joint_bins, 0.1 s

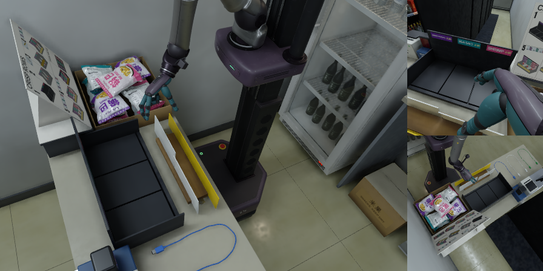R joints -10 48 -17 133 -44 -53 57, 432 89 1054, 0 50 -87, 100 1 0, 96, tips 15 -11 123, 24 104 125, 6 105 125, -10 40 67, -21 39 60. Torso joints 918. Base. Camera 683 838 1896, -32 -55 -77, -90 42 8

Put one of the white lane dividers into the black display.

129 133 129 126 130 125 125 248 128 130 128 128 127 128 128 125 128 128 128 128 128 128 128 128 128 128 128
